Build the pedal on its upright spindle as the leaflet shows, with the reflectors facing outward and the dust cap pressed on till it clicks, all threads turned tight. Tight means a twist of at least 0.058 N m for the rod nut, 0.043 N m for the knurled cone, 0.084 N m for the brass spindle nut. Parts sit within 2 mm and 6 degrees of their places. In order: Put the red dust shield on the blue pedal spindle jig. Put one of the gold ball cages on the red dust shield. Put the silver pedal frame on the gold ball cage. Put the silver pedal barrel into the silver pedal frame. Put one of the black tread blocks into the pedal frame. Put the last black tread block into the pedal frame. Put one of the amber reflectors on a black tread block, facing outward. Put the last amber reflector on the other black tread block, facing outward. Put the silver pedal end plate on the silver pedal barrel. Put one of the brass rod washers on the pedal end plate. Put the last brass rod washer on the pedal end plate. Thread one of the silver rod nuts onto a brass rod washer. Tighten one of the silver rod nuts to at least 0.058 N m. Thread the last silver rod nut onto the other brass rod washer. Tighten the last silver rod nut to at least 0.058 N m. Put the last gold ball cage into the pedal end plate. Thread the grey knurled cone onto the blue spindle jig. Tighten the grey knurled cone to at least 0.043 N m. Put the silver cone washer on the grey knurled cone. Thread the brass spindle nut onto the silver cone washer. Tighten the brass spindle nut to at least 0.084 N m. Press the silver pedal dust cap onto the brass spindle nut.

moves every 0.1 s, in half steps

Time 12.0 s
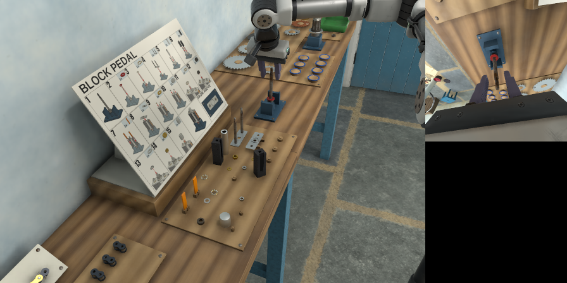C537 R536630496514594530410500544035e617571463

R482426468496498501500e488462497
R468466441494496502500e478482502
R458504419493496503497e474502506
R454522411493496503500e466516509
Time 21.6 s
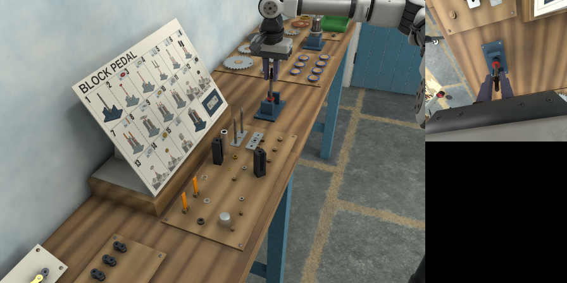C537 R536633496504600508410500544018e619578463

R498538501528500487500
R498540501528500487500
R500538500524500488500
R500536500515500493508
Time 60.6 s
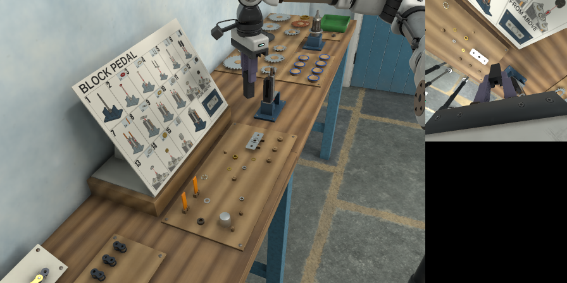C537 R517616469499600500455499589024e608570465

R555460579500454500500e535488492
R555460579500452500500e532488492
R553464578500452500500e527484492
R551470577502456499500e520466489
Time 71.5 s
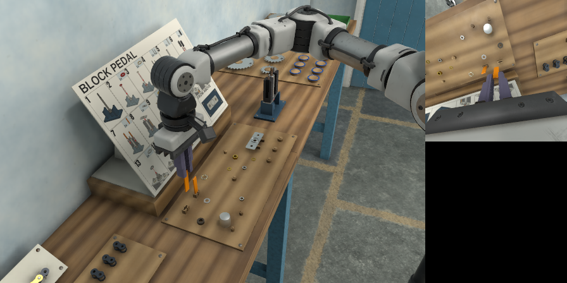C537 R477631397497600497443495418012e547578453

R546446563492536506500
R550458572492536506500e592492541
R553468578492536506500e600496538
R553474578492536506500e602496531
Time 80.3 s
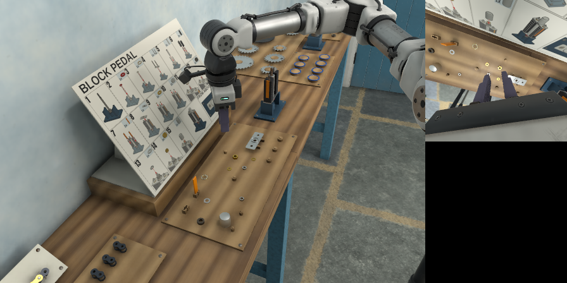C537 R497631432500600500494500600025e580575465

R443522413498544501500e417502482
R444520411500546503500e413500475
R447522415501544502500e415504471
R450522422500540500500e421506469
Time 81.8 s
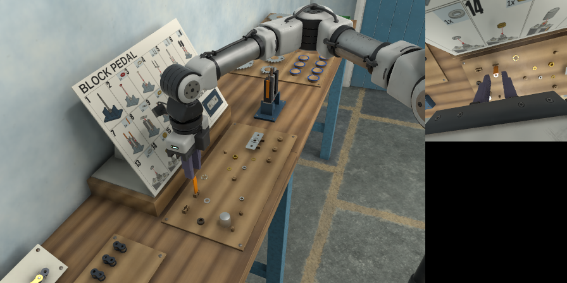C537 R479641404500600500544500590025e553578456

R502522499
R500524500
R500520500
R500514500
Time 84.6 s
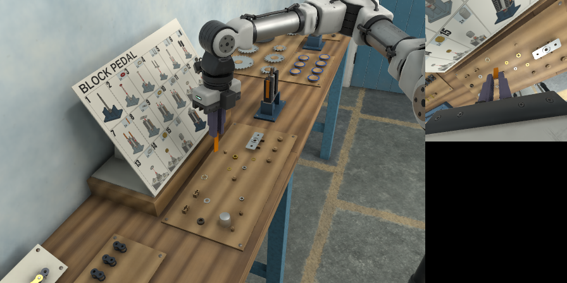C537 R495628426491599493574511566012e583575465

R555470581495536507500e600502507
R555470581496536508500e594498499
R552470581496534508500e593498495
R552470581495534509500e586502490
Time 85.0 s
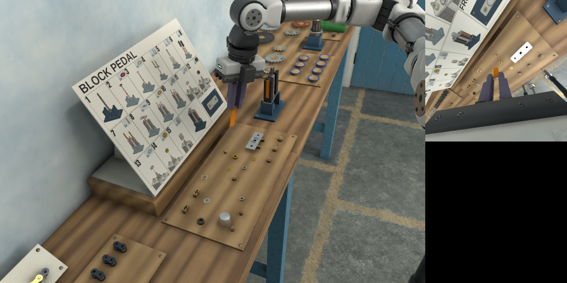C537 R507621444483598493588519544012e605575466

R554470583495536509500e581504486
R555472581498536510500e580500482
R554470583499536508500
R554470583499536508500
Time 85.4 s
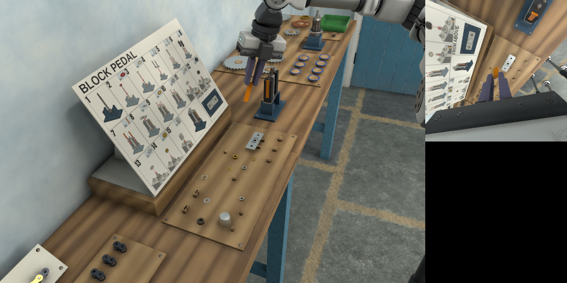C537 R519614462474596496595526518012e622575462

R554470583500536510500
R555472584500536510500e558500476
R555472584500536510500e552494476
R555474584502536509500e544494478
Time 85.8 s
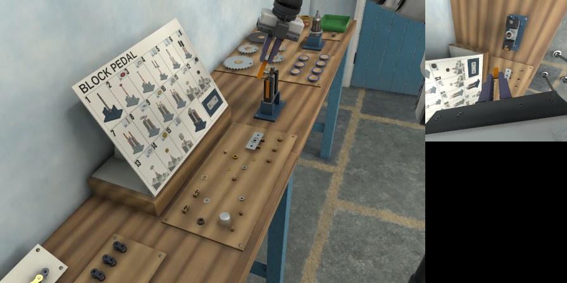C537 R529609478467594503594533495012e635576457

R556478586503536510500e539500479
R556488586503536510500e539508479
R550514575505534509500e532518482
R538540560503530507500e529528485
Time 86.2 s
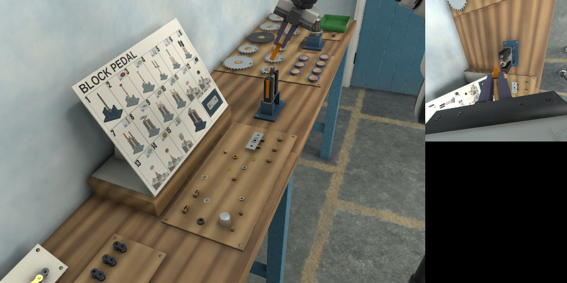C537 R542606499462591515585541468012e643577453

R521548532504518505500e520530489
R506542511e509520495
R500524500e505512496
hold
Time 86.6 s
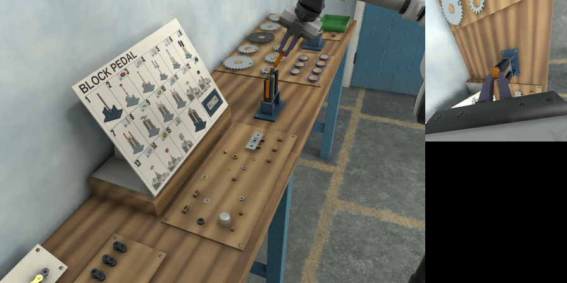C537 R545615503462590520582543462012e645582451

hold
hold
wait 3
R498506501498498501500
R498510504497498503500
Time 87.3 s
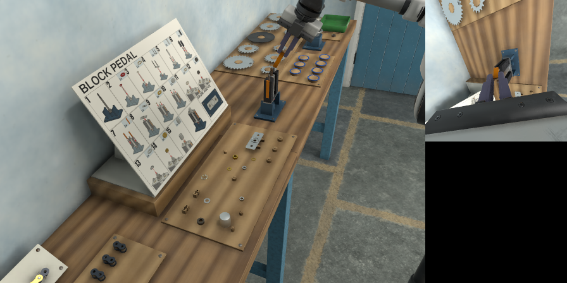C537 R545615503461590519582543462012e645583451

R500512503
R500512500
R499506498
R497502497
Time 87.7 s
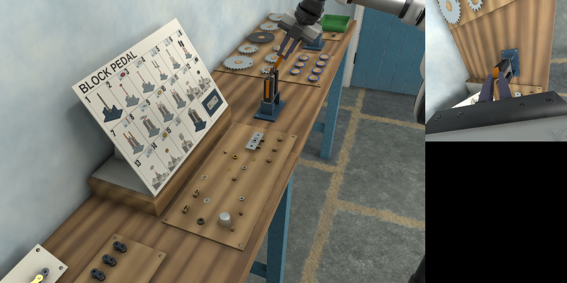C537 R545617503460590518582544462012e645585451

hold
R499502496
R502502496
R503502497
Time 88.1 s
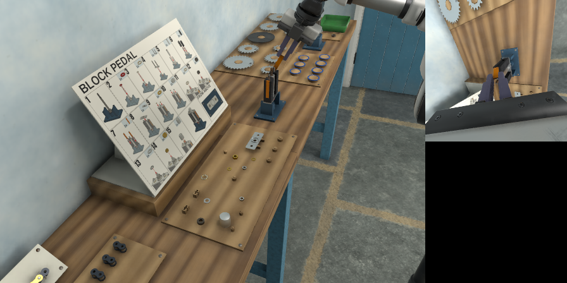C537 R545617502460590518582544462012e645585451

R504500499
R502500499497500497500
R496500501492500486500
R489498506487500474500
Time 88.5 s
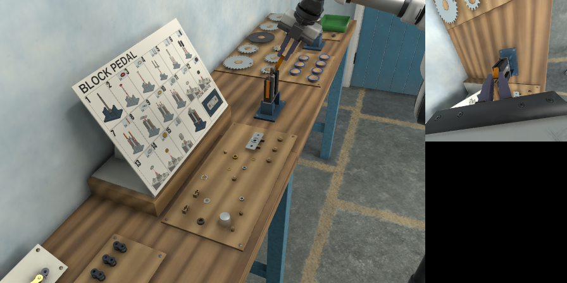C537 R545617502464592516583539461012e643583452

R488500507487500467500e432442537
R488502507485500466500
R486506508484500464500
R486510508485500466500
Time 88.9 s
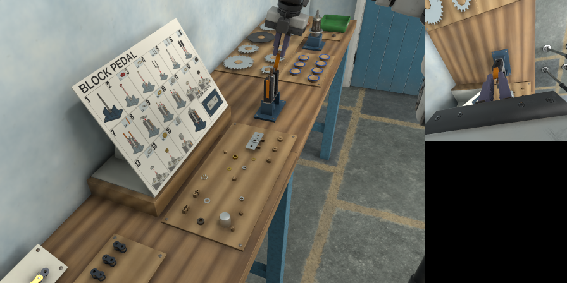C537 R542616504488599505590513458012e628572460

R489514506490500475500
R494508505496500488500
R498502501499500496500
hold
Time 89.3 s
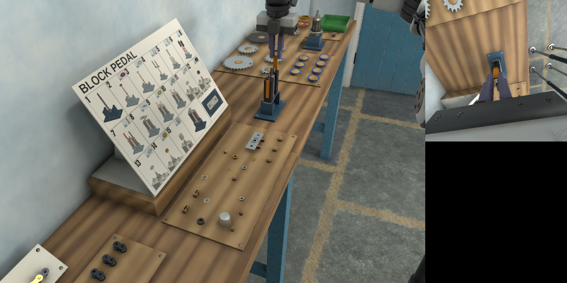C537 R541618505500600500591500458012e619570462

R498500501
hold
hold
R500508500500502500500
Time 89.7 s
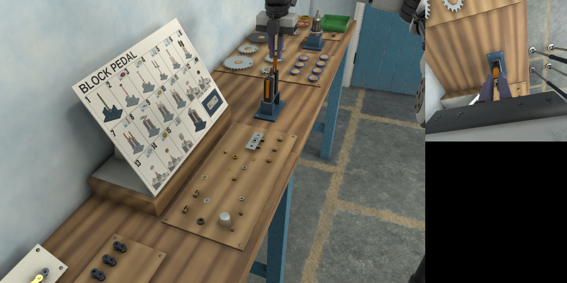C537 R540618505501600500591499458012e619570462

R498518501500504500500
R500528503500504500500
R501534502e501512502
R500534500e503510500
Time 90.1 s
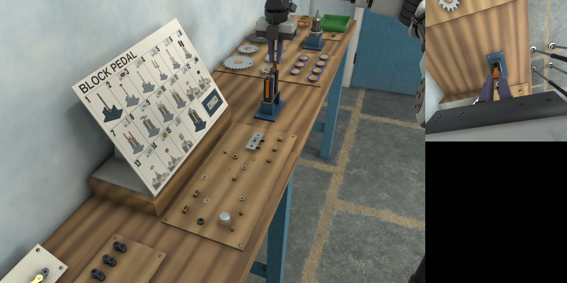C537 R540624505501600499590499456012e619572463

R500528500
R500520500
R500514500
hold
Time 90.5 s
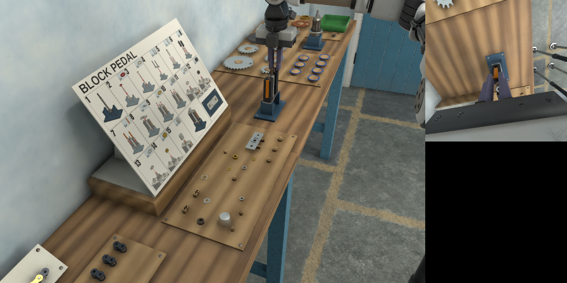C537 R540628505501600500590499456012e619575463

R501502502
hold
hold
R500500500500500500510
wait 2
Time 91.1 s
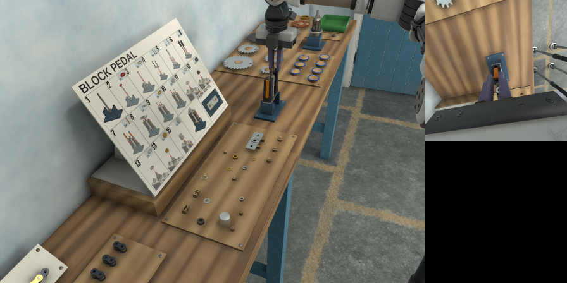C537 R540629505500600499590499456012e619575463

hold
hold
hold
hold
hold
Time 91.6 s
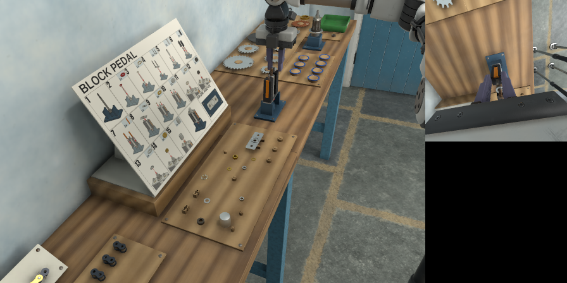C537 R540629505500600499590499456022e619575463

R500484500
R499468498500500500518
R494450487
R487444472e497468497
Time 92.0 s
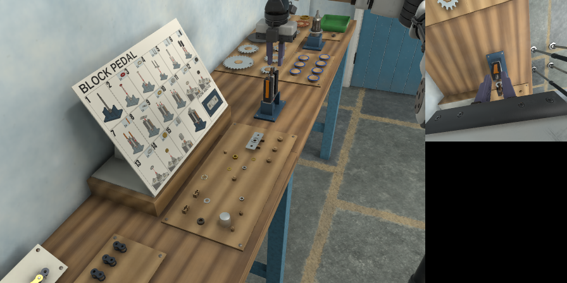C537 R540622504500600500590499456028e619572463

R479466445e500476497
R470498424e506496498
R467520414e503508500
R464528414e497512503
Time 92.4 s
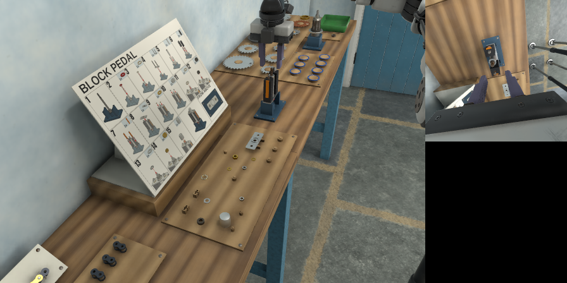C537 R534620489501600500590499456040e619570462

R465534415e493510503
R468536415e488510504
R469540417500498500500e482516507
R468544418e481520508
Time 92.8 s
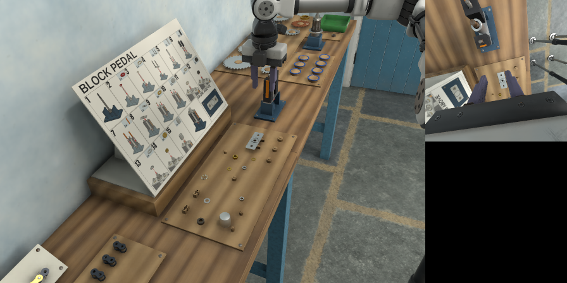C537 R527628470501600500590499456040e616572463

R467552424e476524509
R472560430498500501500e473528508
R478564444e479530506
R485566458
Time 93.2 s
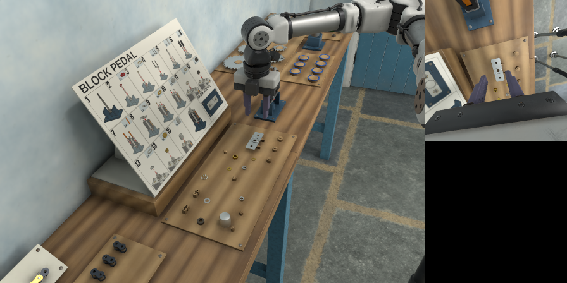C537 R521640455500600500590500457040e610578465

R491556476
R497540490
R500520497
R499506498
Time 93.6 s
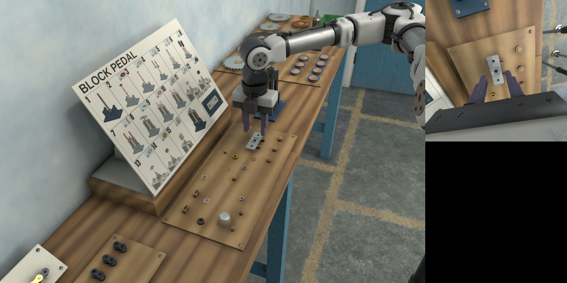C537 R520649452500600500590500456040e609583465

hold
hold
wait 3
R501506502
R501514502
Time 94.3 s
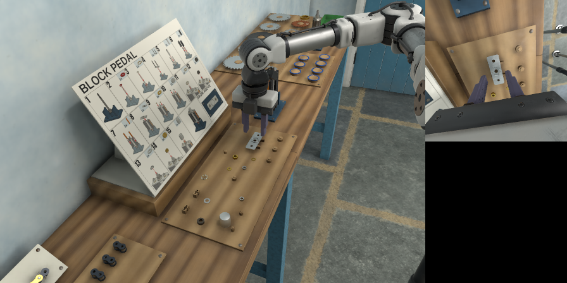C537 R520650452500600500590500457040e609583465

R500526500
R500532500
R500526500
R500518500e497504500
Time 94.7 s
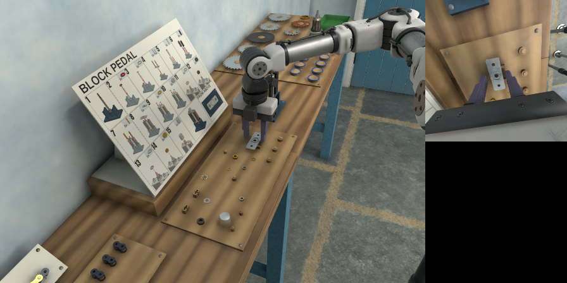C537 R520656452500600500590500457040e608587465

R500512500e497498500
R500506500
R500504500
hold
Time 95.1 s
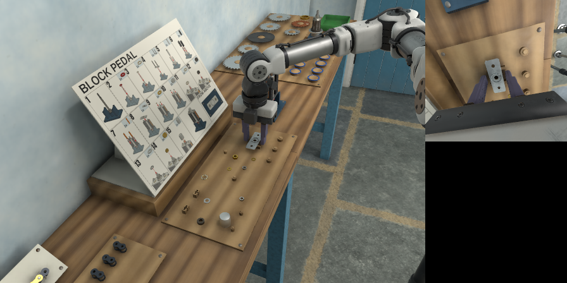C537 R520657452500600500590500457040e608587465

hold
R500500500502500499493
hold
hold
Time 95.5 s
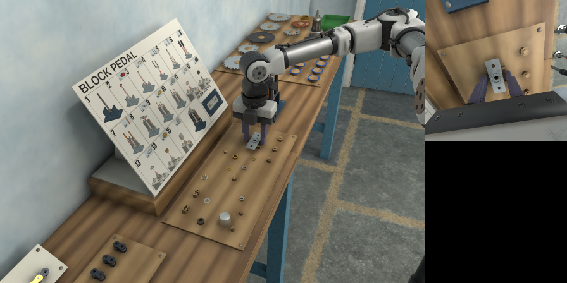C537 R520658452500600500590500457040e608587465

R500500500500500500493
hold
R500500500500500500493
hold
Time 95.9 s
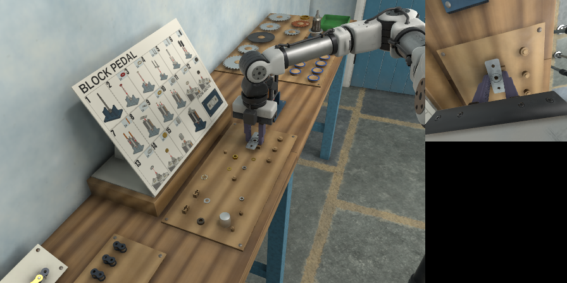C537 R520658452501600500590500457028e608587465

R500498500500500500493
hold
R500500500
hold
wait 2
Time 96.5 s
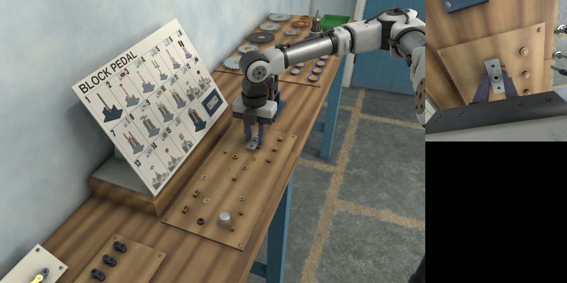C537 R520658452501600500590500457028e608587465

R500484500
R501464502
R503440507
R506422513e514458499
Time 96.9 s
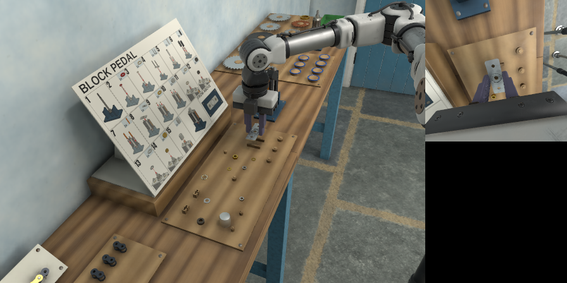C537 R520648453500600500590500457028e609583465

R511414530e520452497
R518416545500500500500e523460494
R522424559e525462493
R527436568e527468492
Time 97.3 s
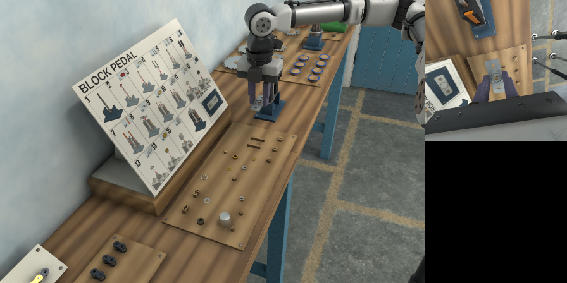C537 R524632462500600500590500457028e613574464

R529444577
R531450580502498499500
R532454585
R532458585e511480494
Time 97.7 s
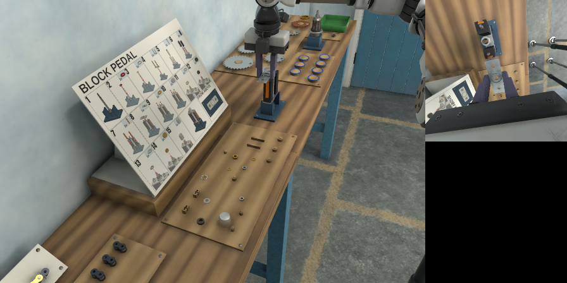C537 R530621479500600501591500458028e618570463

R531466583e505484496
R530476576e503490497
R521496555e500498500
R513512533
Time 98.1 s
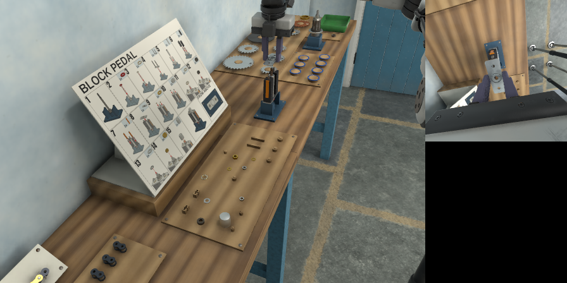C537 R536616496500600501591500457028e619568462

R504512515502500499500
R501504504
hold
hold
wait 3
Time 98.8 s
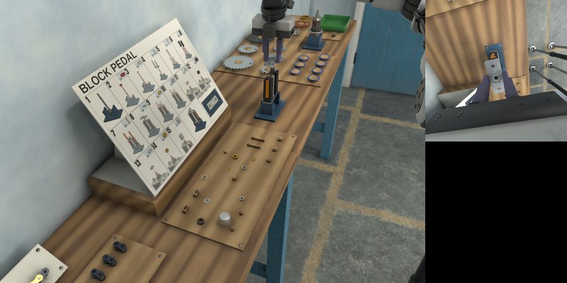C537 R537617497501600501590500457028e619568462

R499512498498500501500
R496524498497500503500
R496526498
R499520498
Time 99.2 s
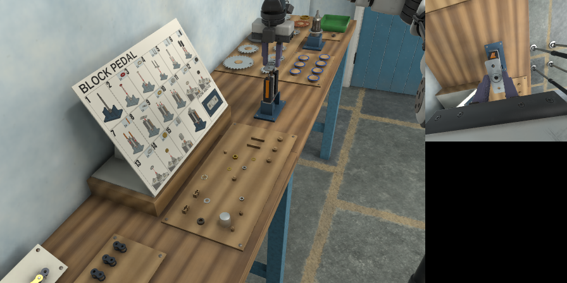C537 R536621497500600500590500457028e619571462

R502514499
R501514502
R500514500
R500514500
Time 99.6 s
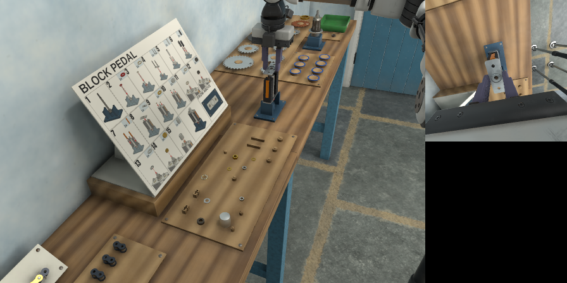C537 R536625497500600500590500457028e619573463

R500512500
R500512500
R500512500
R500514500
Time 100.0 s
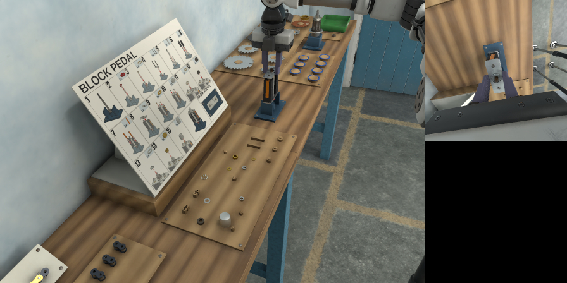C537 R536627497500600500590500457028e620575463

R500512500e500498500
R500508500
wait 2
R500502500500500500511
hold
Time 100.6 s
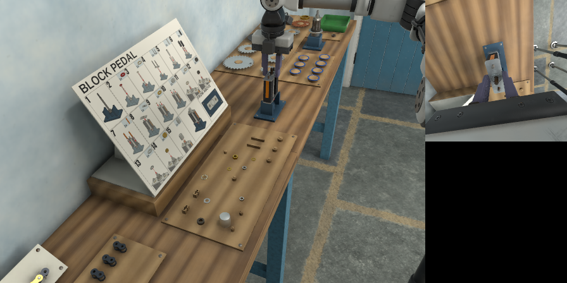C537 R536629497500600500590500457028e620574463

hold
hold
hold
hold
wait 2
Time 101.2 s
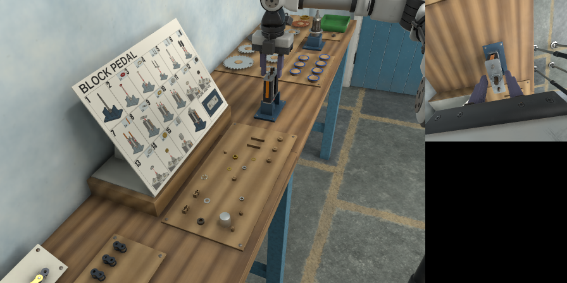C537 R536629497500600500590500457039e620575463

R500482500
R500462497500500500493
R496446485
R491444469
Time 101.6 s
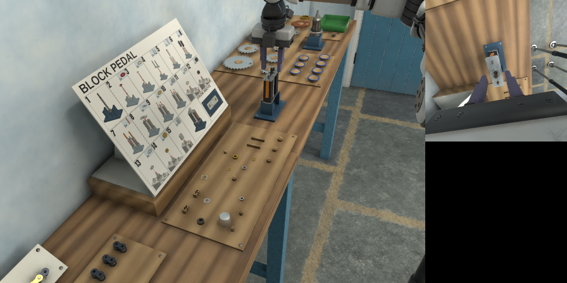C537 R536624496500600500590500457039e620572462

R481480444e499486498
R475520420e500502500
R471542410500500500493e497514503
R471546410e495516504
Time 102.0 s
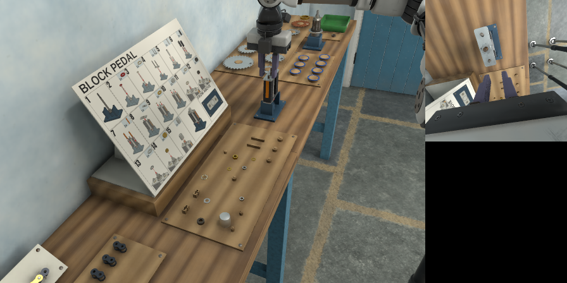C537 R531623480500600501590500457025e619571462

R471548410498502501497e487518506
R473548412e482518507
R473548412
R471546410
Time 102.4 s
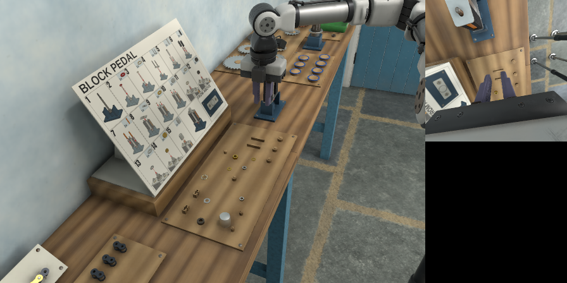C537 R525634460500600500590500456022e615575464

R471546410
R473548412e456520509
R476552419e452518508
R478554431
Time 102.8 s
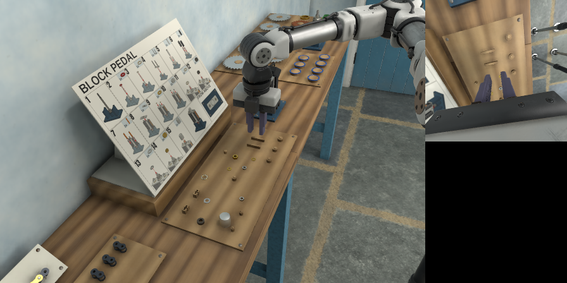C537 R520643443500600500590500456022e606580466

R485548453
R493536475
R497520490
R499506498
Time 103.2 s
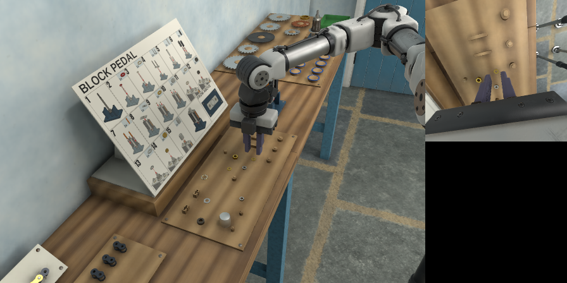C537 R517653434500600500590500456022e601585466

hold
hold
hold
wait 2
R500512500
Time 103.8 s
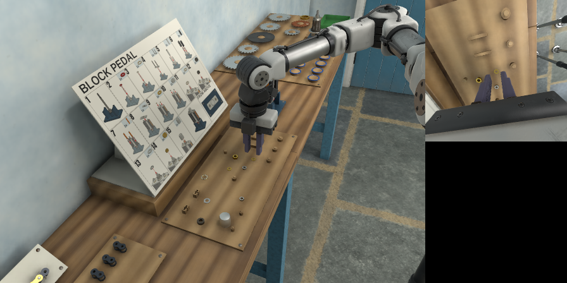C537 R517653434500600500590500457022e601585466

R500526500
R500530500
R502526499
R501518502
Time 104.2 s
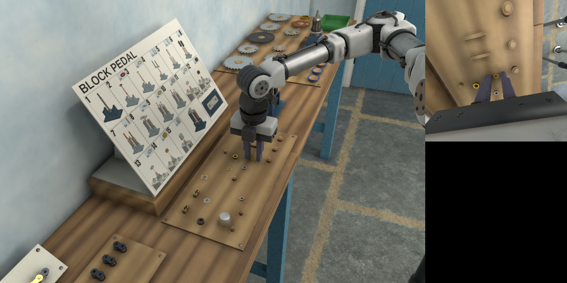C537 R517659434500600500590500457022e601588466

R500512500
R500506500
hold
R500504500502500499497
hold
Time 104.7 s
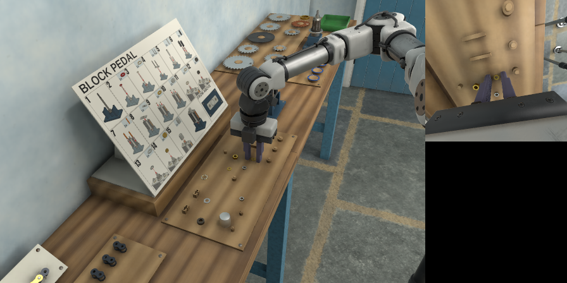C537 R517659434500600500590500456022e601589466

hold
hold
hold
R500504500500500500497
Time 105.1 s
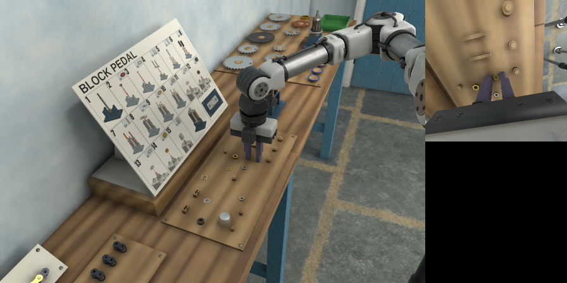C537 R517659434500600500590500457019e601588466

hold
R500504500500500500497
hold
R500504500500500500497
